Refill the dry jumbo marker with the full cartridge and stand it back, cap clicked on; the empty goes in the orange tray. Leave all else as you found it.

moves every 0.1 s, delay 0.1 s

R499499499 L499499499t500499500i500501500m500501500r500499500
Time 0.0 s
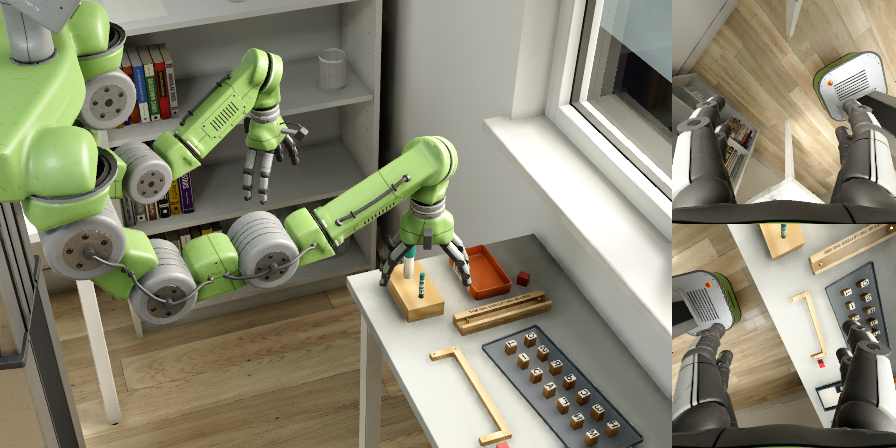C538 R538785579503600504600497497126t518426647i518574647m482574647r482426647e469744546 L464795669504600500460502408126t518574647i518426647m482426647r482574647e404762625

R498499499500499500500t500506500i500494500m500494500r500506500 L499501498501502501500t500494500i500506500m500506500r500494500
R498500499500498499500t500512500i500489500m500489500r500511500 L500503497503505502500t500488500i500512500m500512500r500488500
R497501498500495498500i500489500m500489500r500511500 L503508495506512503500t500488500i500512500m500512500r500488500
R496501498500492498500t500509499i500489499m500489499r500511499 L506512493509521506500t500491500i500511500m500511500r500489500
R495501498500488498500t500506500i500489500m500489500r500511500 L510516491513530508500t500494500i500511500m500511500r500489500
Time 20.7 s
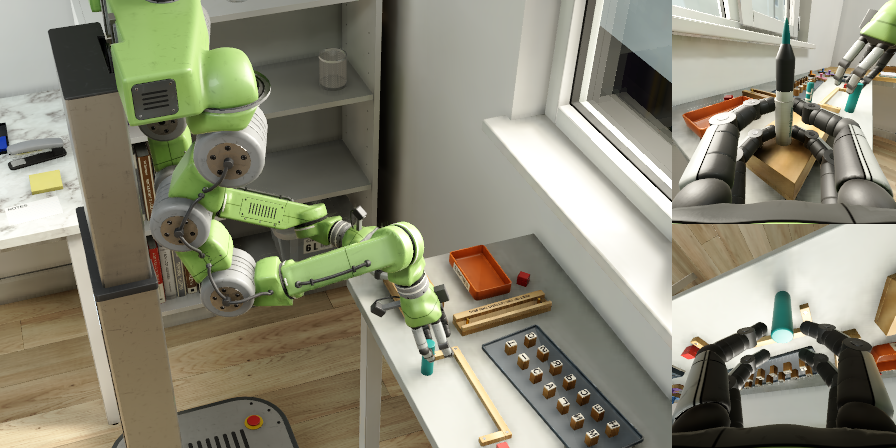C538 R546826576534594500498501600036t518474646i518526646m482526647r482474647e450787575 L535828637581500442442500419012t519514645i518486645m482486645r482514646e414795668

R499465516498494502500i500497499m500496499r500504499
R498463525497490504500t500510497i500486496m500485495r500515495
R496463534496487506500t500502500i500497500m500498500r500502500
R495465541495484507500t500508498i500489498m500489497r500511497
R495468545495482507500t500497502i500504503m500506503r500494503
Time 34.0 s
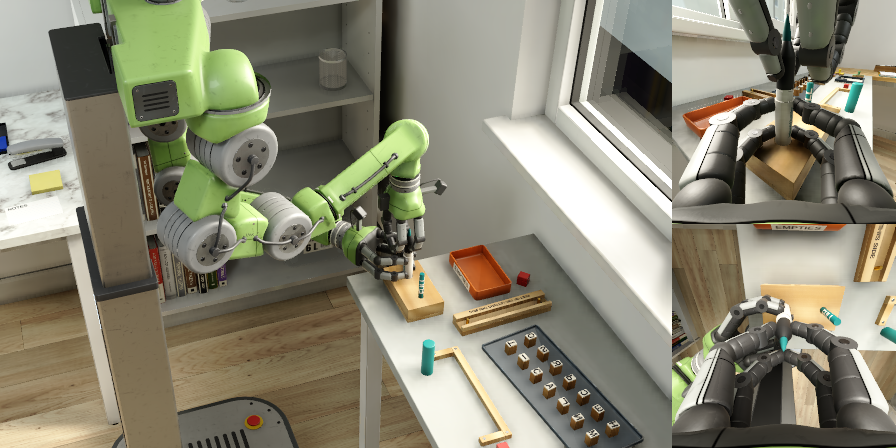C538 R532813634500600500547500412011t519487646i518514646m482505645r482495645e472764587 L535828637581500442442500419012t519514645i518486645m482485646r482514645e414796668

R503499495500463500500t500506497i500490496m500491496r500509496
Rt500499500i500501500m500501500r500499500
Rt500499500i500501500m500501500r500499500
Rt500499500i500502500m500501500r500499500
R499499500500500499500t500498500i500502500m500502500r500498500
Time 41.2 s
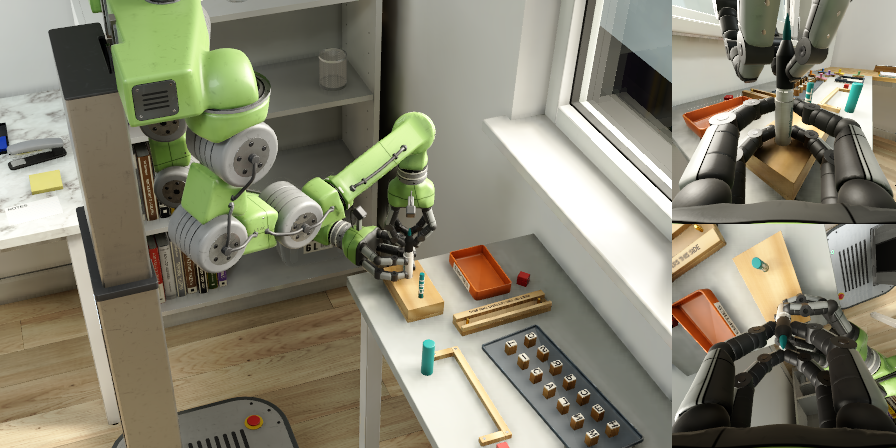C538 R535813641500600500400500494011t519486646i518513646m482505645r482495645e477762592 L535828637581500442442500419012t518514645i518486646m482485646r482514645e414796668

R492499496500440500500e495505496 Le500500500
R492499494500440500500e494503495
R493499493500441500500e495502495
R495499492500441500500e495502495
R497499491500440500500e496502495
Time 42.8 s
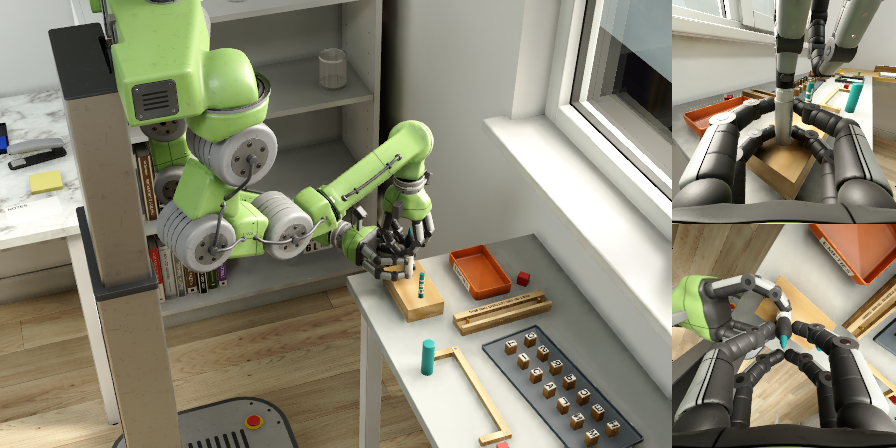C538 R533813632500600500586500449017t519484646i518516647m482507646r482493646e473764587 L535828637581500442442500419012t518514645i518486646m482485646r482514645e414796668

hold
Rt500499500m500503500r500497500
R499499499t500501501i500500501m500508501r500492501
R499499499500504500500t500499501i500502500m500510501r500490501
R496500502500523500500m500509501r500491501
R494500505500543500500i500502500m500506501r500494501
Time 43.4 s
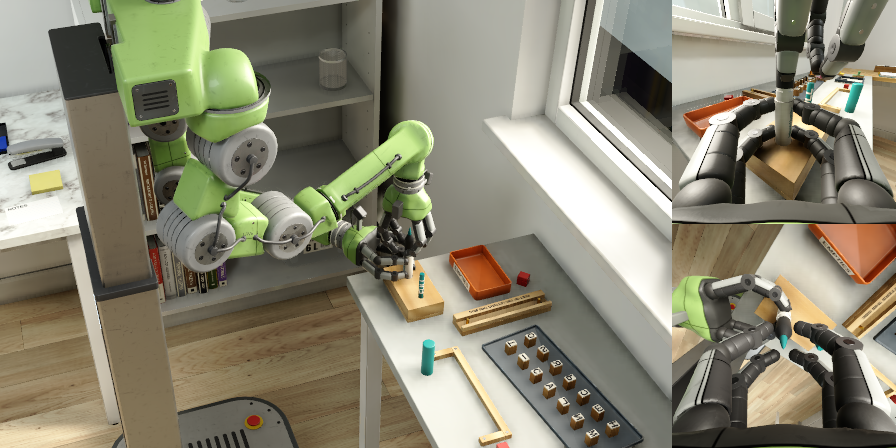C538 R533812632500600500585500448022t519481646i518519647m482515646r482485646e473764587 L535828637581500442442500419012t518514645i518486646m482485646r482514645e414796668

R494500506500554500500
R496499507500557500500
R497499508500557500500
R498499509500557500500
R500500508500557500500
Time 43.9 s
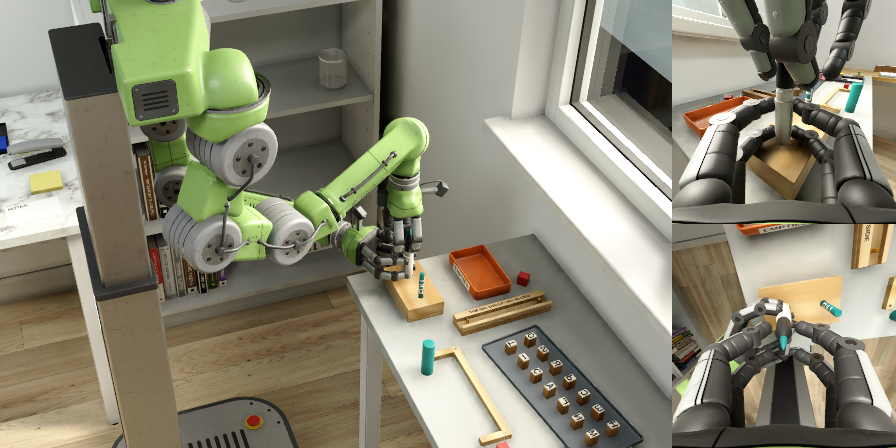C538 R531813636500600500512500401025t519480646i518521646m482521647r482480647e473769589 L535828637581500442442500419012t518514645i518486646m482485646r482514645e414796668

R502500507500557500500
R504499507500557500500e507504507
R505499506500557500500e507499506
R506499504500557500500e507501505 Le500499500
R507500503500557500500e506501505
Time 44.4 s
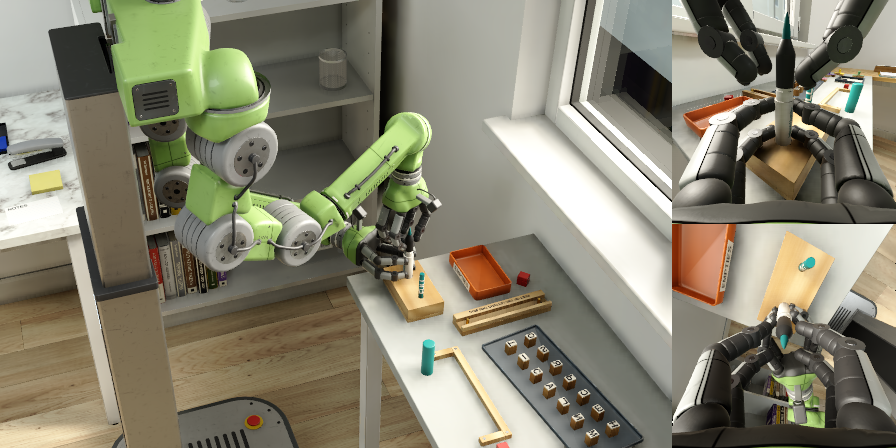C538 R533812640500600500422500438025t519480646i518521646m482521647r482479647e476772592 L535828637581500442442500419012t518514645i518486646m482485646r482514645e414795668

R508500502500557500500e507500504
R508500500500557500500e506500503
R508499497500558500500e505501502
R507499496500558500500e504500501
R506499495500557500500e503502500 Le500499500
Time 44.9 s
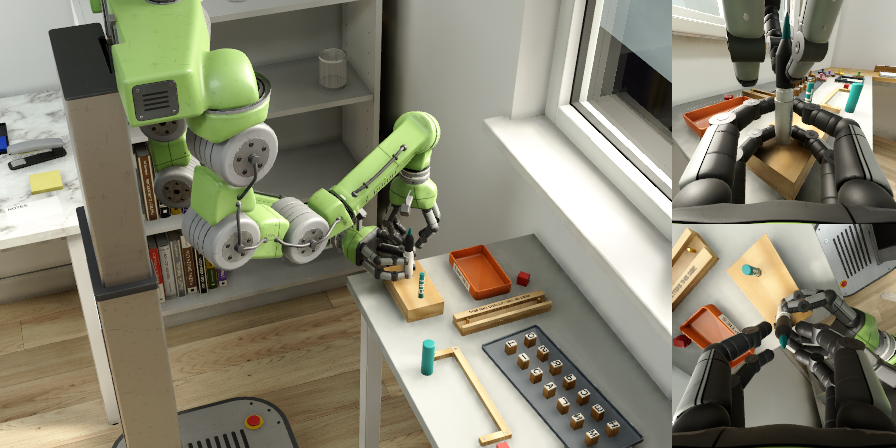C538 R537813640500600500406500534025t519480646i518521646m482521647r482479647e480772594 L535828637581500442442500419012t518514645i518486646m482485646r482514645e414796668

R505499494500557500500e501500499
R504499492500557500500e500499497
R502500491500557500500e498500497
R500500491500557500500e498501496
R499500491500557500500e497501496
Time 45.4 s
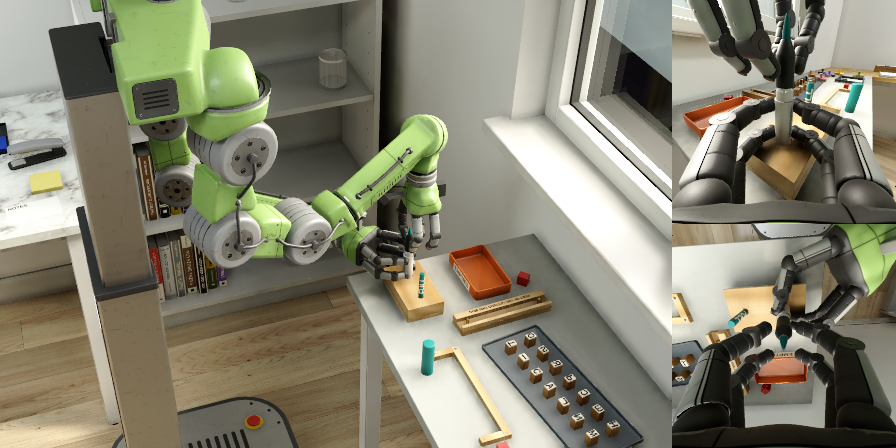C538 R540813637500600500480500598025t519480646i518521646m482521647r482479647e481772593 L535828637581500442442500419012t518514645i518486646m482485646r482514645e414795668

R498499491500557500500e497501495
R496499492500557500500e496501495
R494499493500558500500e494500495
R493500494500554500500e495501495
R495500496500534500500e496501497
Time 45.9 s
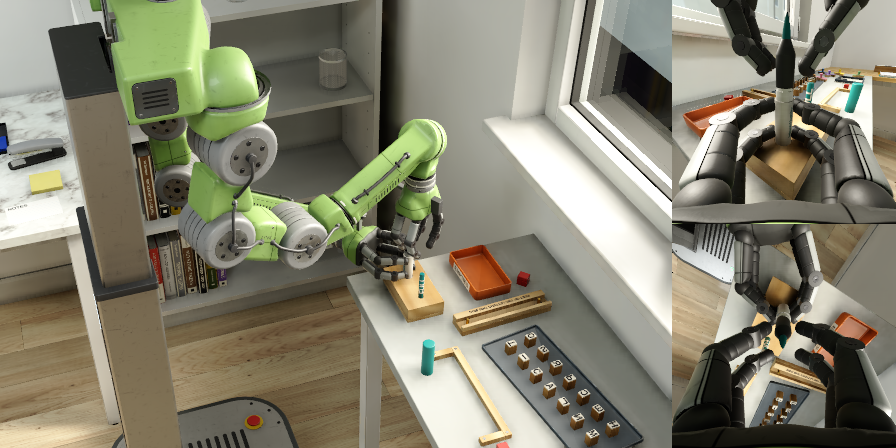C538 R538812633500600500573500568025t519480646i518521646m482521647r482479647e478773591 L535828637581500442442500419012t518514645i518486646m482485646r482514645e414795668

R497500499500514500500e500501499
R499500500
hold
Rt500502500i500497500m500497500r500503500
Rt500505500i500495500m500495500r500505500
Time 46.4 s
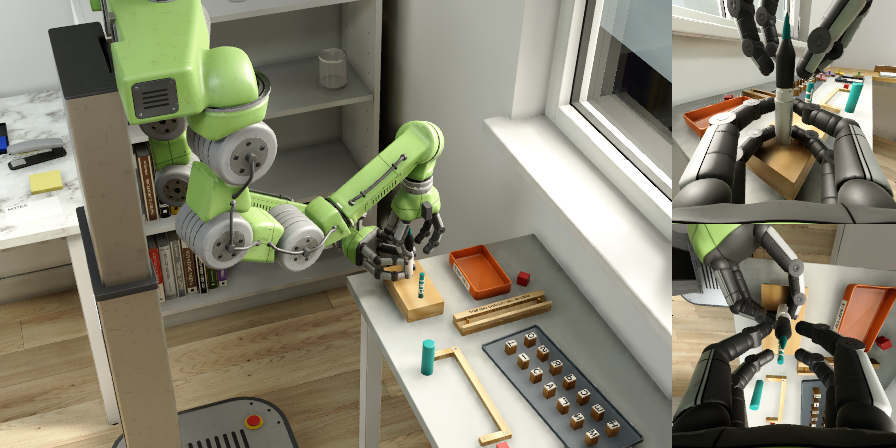C538 R537813632500600500591500542025t519480646i518521646m482521647r482479647e477773590 L535828637581500442442500419012t518514645i518486646m482485646r482514645e414795668

Rr500505500
Rt500505500i500495500m500495500r500505500
Rt500505500i500495500m500495500r500505500
Rt499500500i500498500m500495500r500505500
Ri500500499m500495500r500505500
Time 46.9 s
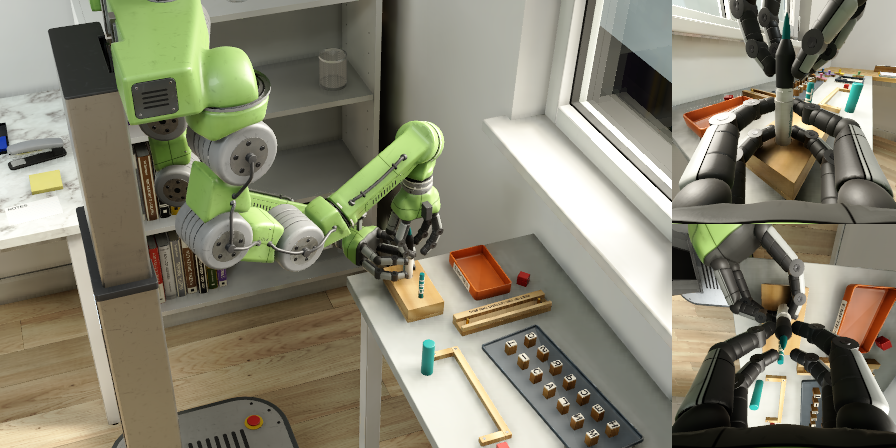C538 R537813632500600500590500543015t519485647i518516647m482514647r482486647e477773590 L535828637581500442442500419012t518514645i518486646m482485646r482514645e414795668

Ri500500499m500495500r500505500
Rm500495500r500505500
Rm500495500r500505500
Rt500501500m500499500r500501500
Rt500510496i500486495m500487493r500513493
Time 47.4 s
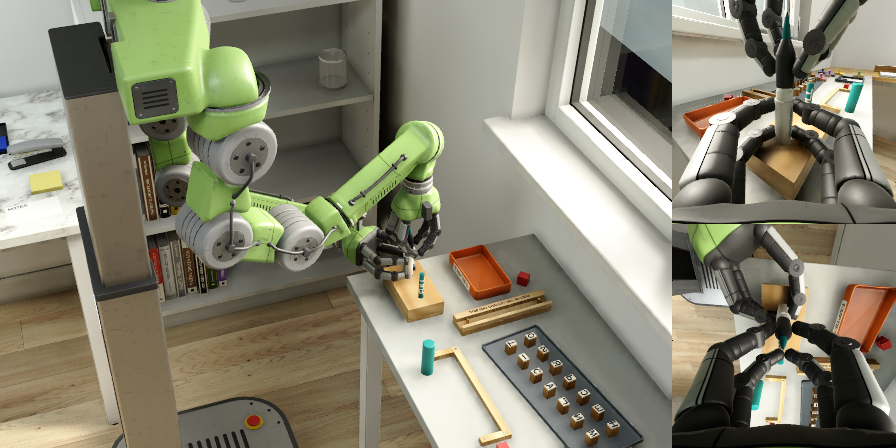C538 R537813632500600500590500543017t518484647i518516646m482507647r482493647e477773590 L535828637581500442442500419012t518514645i518486646m482485646r482514645e414795668

Rt500519491i500474487m500476485r500525485
Rt500521489i500471484m500472482r500528482
R500499500500496500500i500471485
R502498501500476500500t500521490i500471485m500473483r500527483
R505498504500455500500
R505498506500443500500t500522489i500469483m500471481r500529481
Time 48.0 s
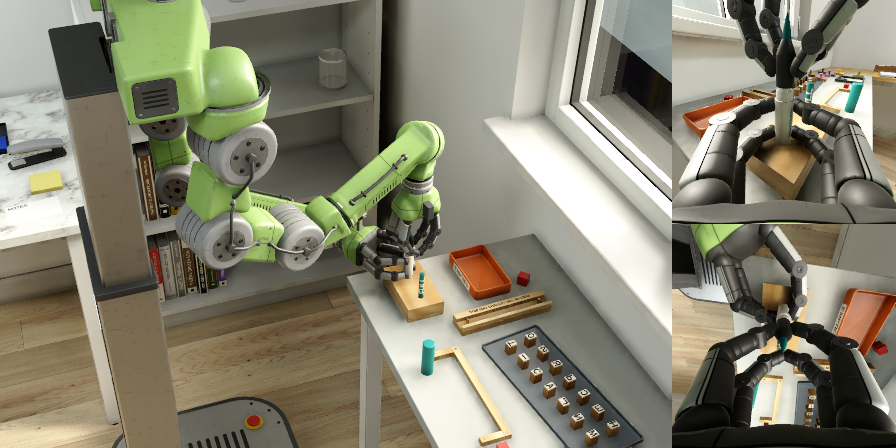C538 R538813632500600500584500554011t518486645i518514645m482505645r482495645e478772590 L535828637581500442442500419012t518514645i518486646m482485646r482514645e414795668

R504498507500441499500i500468482m500470480r500530480
R502498508500441499500e502486503 Le500501500
R501498509500440500500
R499498509500440500500
R497498508501440500500
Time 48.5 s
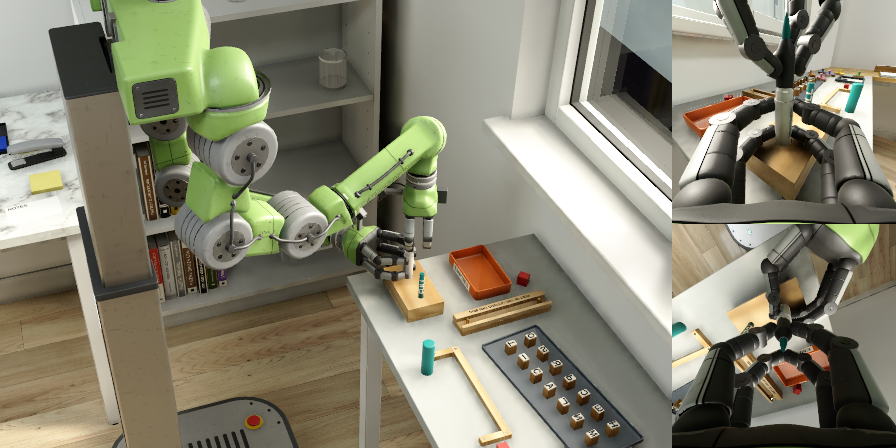C538 R540813636500600499496501600011t518487646i518514645m482505645r482495645e479766592 L535828637581500442442500419012t518514645i518485646m482485646r482514645e414795668

R495498507501441500500
R493498507500441500500
R492498505500441500500
R491498504500441500500
R490498502500440500500e495498498
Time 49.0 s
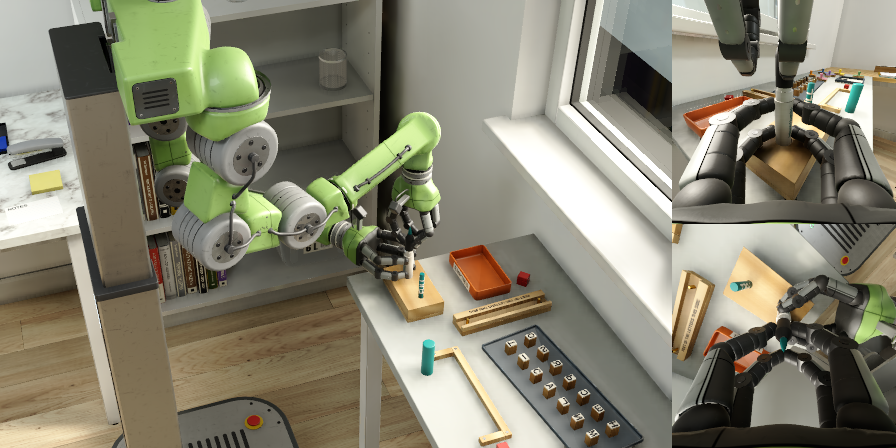C538 R537812640500600500411500546011t518487646i518514645m482505645r482495645e478762592 L535828637581500442442500419012t518514645i518485646m482486646r482514645e414795668

R490498500500440500500e495504498
R490498498500441500500e495504497 L499500499
R491497496500441500500e494503496
R492497494500440500500e494502495
R493498493500440500500e495503495 Le500500500
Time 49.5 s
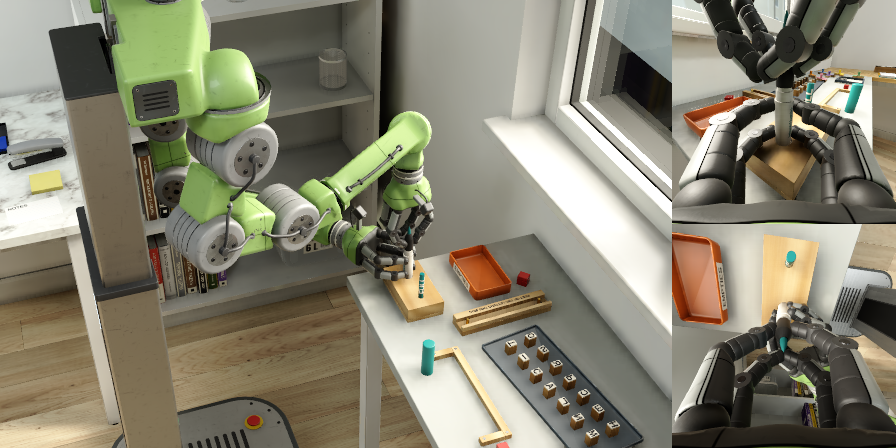C538 R533812640500600500417500445011t518487646i518514645m482505645r482495645e475763591 L535828637581500442442500419012t518514645i518486645m482485646r482514645e414796668

R495498492500440500500e495502495
R497498491500441500500e496503496 Le501499500
R498498491500441499500e497500496
R500498491500441499500e498499496
R502498491500440500500e499500498
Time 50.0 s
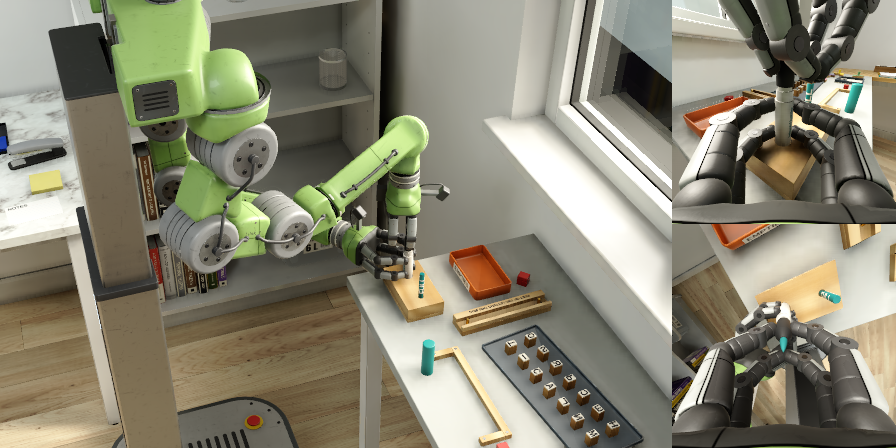C538 R531812636500600500508501400011t518487646i518514645m482505645r482495645e472764588 L535828637581500442442500419012t518514645i518486645m482485646r482514645e414795668

R503496492500444500500e501499498
R502496495500463499500 Lt501471484m499542473r499458470
hold
R499501499
hold
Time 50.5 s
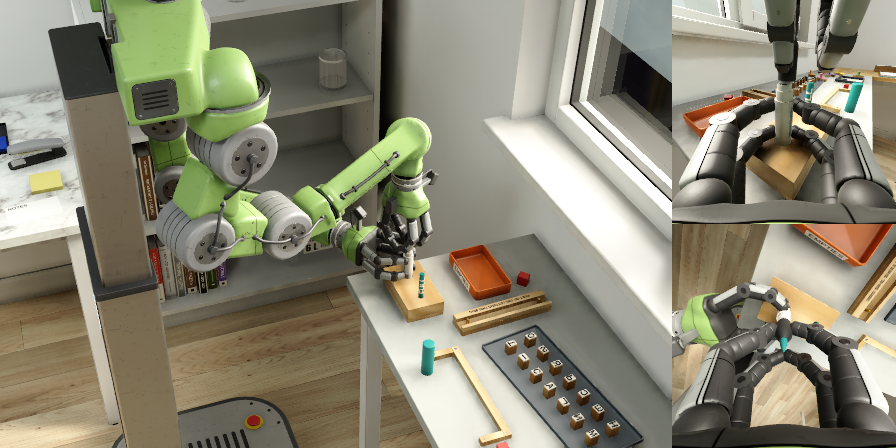C538 R532811633500600500574500432011t518487646i518514645m482505645r482495645e472764587 L535828637581500442442500419012t519514645i518486646m482486646r482514645e414795668

hold
R499499500
R499497500
R499494500
R499491500
R499488499
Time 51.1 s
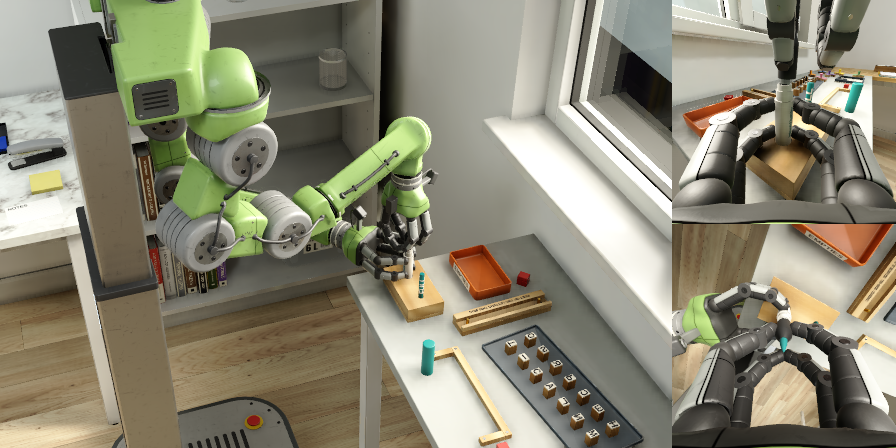C538 R532810633500600500574500432011t518487646i518514645m482505645r482495645e472763587 L535828637581500442442500419012t519514645i518486646m482486646r482514645e414795668

R499487499
R499490499e503497502
R500493500e503500502
R499496500e503501502
Re501500501
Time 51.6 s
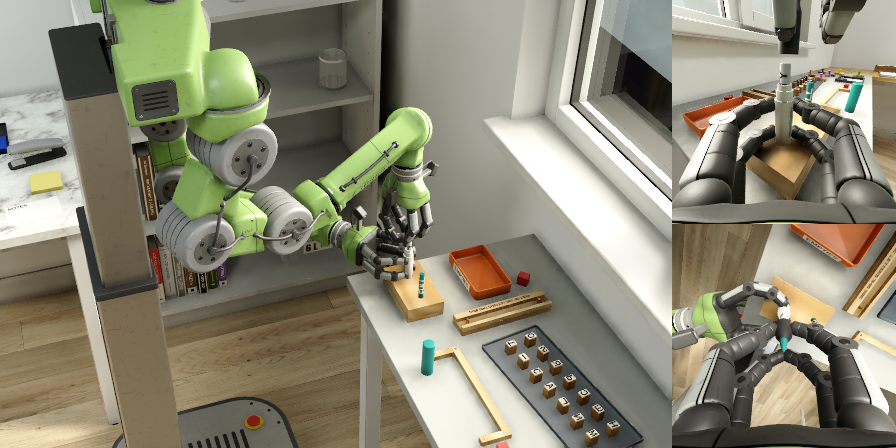C538 R532805633500600500574500432011t518487646i518514645m482505645r482495645e473761587 L535828637581500442442500419012t519514645i518486646m482486646r482514645e414796668

R499499499
hold
hold
R499500497500505500500
R500500494500512500500
R501501489500523500500
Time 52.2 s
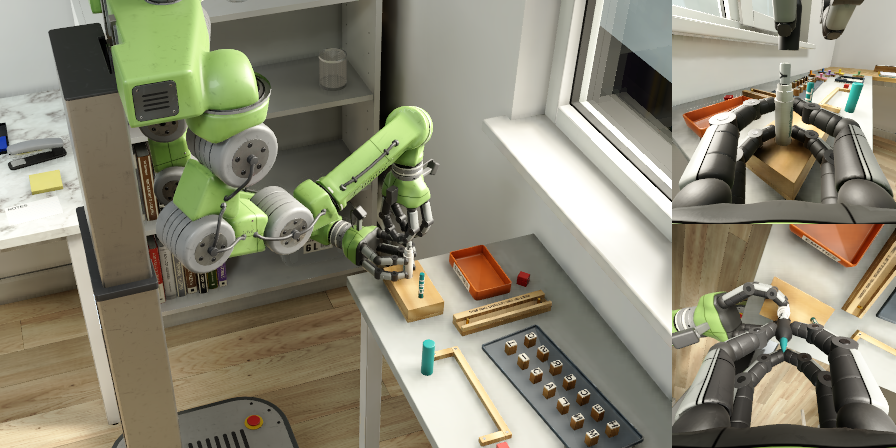C538 R532805633500600500572500430011t518487646i518514645m482505645r482495645e473761587 L535828637581500442442500419012t519514645i518486646m482486646r482514645e414796668

R502501485500532500500
R503502483500538501500
R504502482500541501500
R505502482499541500500
R506502483499541500500
